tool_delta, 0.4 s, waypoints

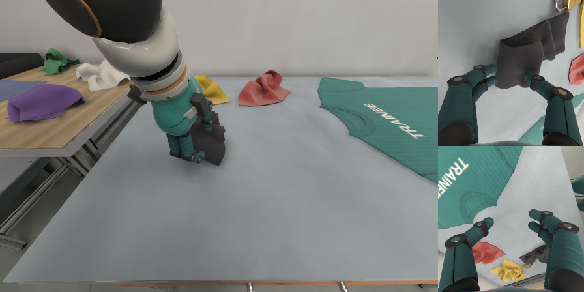R 345 44 237, -1 100 0, -53 0 -85, 60, tips 0 -39 146, 12 38 147, -12 38 147. L -37 199 234, 17 91 37, 35 -41 84, 45, tips 0 32 146, 12 -30 146, -12 -30 146. Base. Head -3 43. Camera 404, 0 68 73, 100 0 0

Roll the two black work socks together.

R500500501500500500501t500500500i500501500m500500500 L500497515500500500501t500500500i500500500m500500500 B500500500
